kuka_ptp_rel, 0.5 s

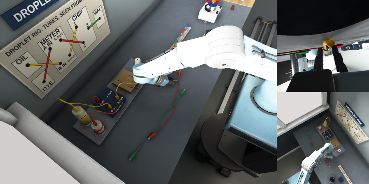R joints -38 56 -20 84 -36 106 -58, 491 160 866, -54 -54 -65, 71 -70 0, 22. Torso joints 495. Camera 351 620 1545, 32 -41 -85, -84 -54 -6

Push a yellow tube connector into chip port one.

PTP_REL {A1 0.01, A2 0.08, A3 0.01, A4 -0.16, A5 -0.04, A6 0.14, A7 -0.07}
GRIP(0.0)
